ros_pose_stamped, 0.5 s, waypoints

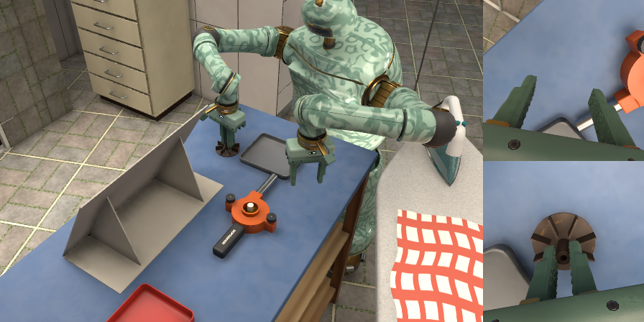R 568 -28 853, 1 0 -100, 16 -99 0, 15. L 555 301 929, 0 1 -100, 86 -51 -1, 60. Base. Camera 1200 868 1722, -46 -60 -66, -79 61 0
right_pose: {position: {x: 0.5685, y: -0.0275, z: 0.8525}, orientation: {x: -0.997, y: -0.082, z: -0.004, w: 0.001}}
right_gripper: {position: 0.0146}
left_pose: {position: {x: 0.5547, y: 0.3007, z: 0.9294}, orientation: {x: -0.868, y: -0.496, z: -0.001, w: 0.005}}
left_gripper: {position: 0.0596}
base: {forward: 0.0000, left: 0.0000, turn_left: 0.000}

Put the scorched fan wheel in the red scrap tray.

right_pose: {position: {x: 0.5659, y: -0.0410, z: 0.9149}, orientation: {x: -1.000, y: 0.010, z: -0.003, w: 0.001}}
right_gripper: {position: 0.0000}
left_pose: {position: {x: 0.5547, y: 0.3005, z: 0.9294}, orientation: {x: -0.868, y: -0.496, z: -0.001, w: 0.005}}
base: {forward: 0.0000, left: 0.0002, turn_left: 0.000}
